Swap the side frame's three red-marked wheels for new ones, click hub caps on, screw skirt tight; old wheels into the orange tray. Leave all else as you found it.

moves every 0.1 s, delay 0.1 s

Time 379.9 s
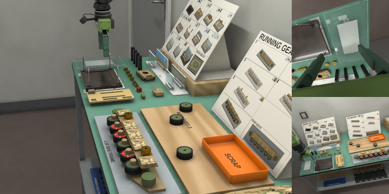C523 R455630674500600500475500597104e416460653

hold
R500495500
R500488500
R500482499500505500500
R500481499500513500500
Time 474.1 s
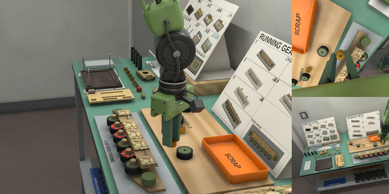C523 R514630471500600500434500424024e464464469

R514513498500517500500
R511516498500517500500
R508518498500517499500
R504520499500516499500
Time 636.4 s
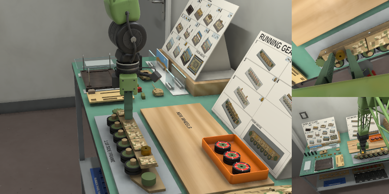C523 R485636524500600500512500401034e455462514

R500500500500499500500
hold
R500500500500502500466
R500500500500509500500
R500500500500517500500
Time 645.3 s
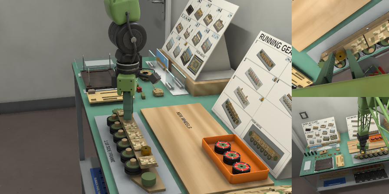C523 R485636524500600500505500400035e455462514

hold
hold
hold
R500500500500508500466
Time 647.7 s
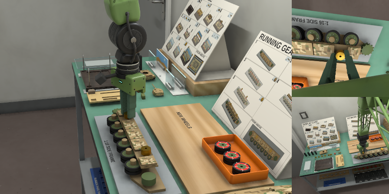C523 R485636524500600500456500590024e455462514

R501500500500538500500
R501500500500539500500
R501500500500539499500
R501500500500539499500
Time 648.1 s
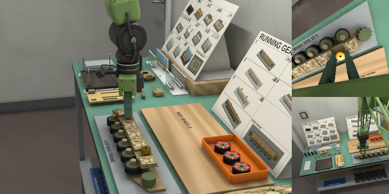C523 R485636524500600500514500599024e455462514

R501500500500539500500
R501500500500539500500
R501500500500539500500
R500500500500538500500
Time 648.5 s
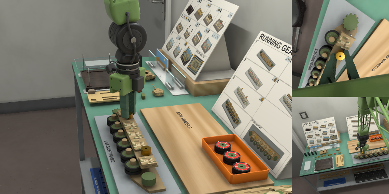C523 R485636524500600500568500573023e455462514

R500500500500538500500
R500500500500539500500
R500500500500539500500
R500500500500539500500
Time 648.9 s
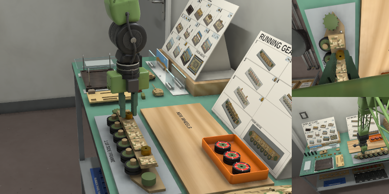C523 R485636524500600500597500522023e455462514

R500500500500539500500
R500500500500539500500
R500500500500538500500
R500500500500538500500
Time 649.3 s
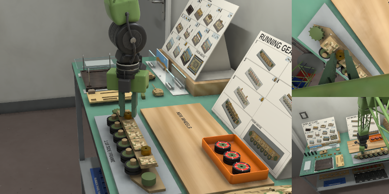C523 R485637524500600500593500464023e455462514

R500500500500539500500
R500500500500539500500
R500500500500536500500
R500500500500522500500
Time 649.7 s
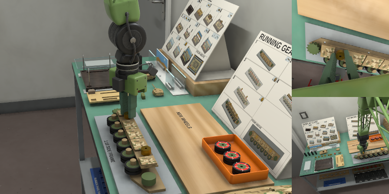C523 R485637524500600500558500418023e455462514

hold
R500500500500501500500
hold
hold
R500500500500492500511
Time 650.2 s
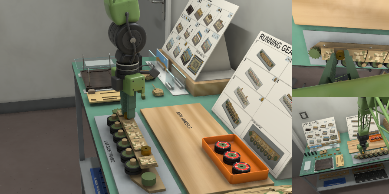C523 R485637524500600500552500415023e455462514

R500500500500483500500
R500500500500473500500
R500500500500465500500
R500500500500462500500
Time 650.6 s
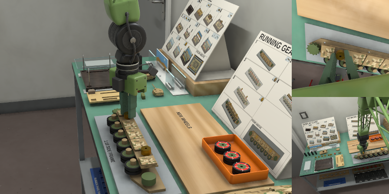C523 R485637524500600500576500435023e455462514

R500500500500461500500
R500500500500461500500
R500500500500461500500
R500500500500461500500
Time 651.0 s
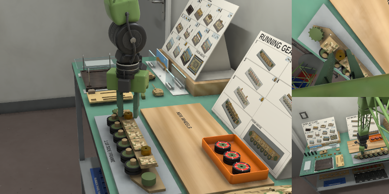C523 R485637524500600500599500490034e455462514

R500500500500461500500
R500500500500461500500
R500500500500461500500
R500500500500462500500
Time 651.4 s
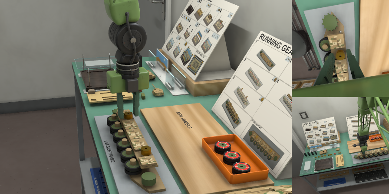C523 R485637524500600500588500548034e455462514

R500500500500462500500
R500500500500461500500
R500500500500461500500
R500500500500461500500
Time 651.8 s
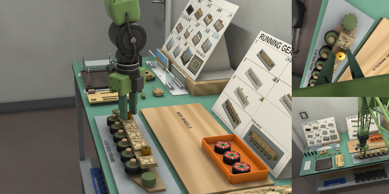C523 R485636524500600500545500589034e455462514

R500500500500461500500
R500500500500461500500
R500500500500461500500
R500500500500461500500
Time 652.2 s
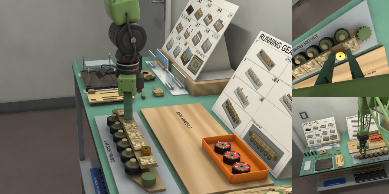C523 R485636524500600500487500599034e455462514

R500500500500461500500
R500500500500462500500
R500500500500462500500
R500500500500461500500
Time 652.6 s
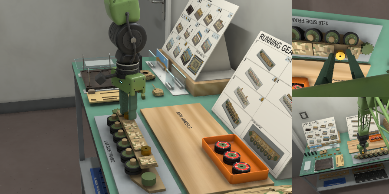C523 R485636524500600500433500574034e455462514

R500500500500461500500
R500500500500461500500
R500500500500461500500
R500500500500461500500
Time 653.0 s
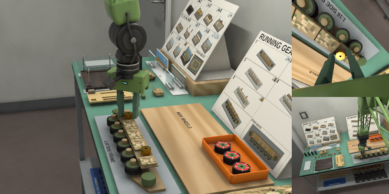C523 R485636524500600500403500523034e455462514

R500500500500461500500
R500500500500461500500
R500500500500461500500
R500500500500462500500
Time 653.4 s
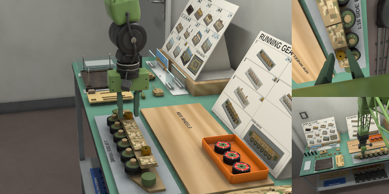C523 R485636524500600500407500464034e455462514

R500500500500462500500
R500500500500461500500
R500500500500461500500
R500500500500461500500
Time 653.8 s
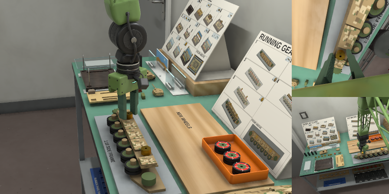C523 R485636524500600500444500417034e455462514

R500500500500461500500
R500500500500461500500
R500500500501464500500
R500500500501478500500
